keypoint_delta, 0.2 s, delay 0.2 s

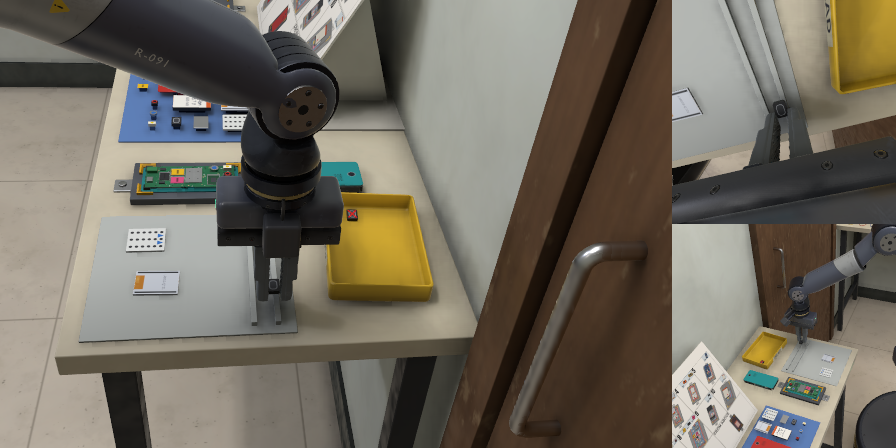R -19 499 508, -1 100 0, 99 1 13, 12. Base. Camera 531, 5 63 77, 100 -8 0

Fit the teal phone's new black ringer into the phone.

R467492575504499502495499501 B500500500
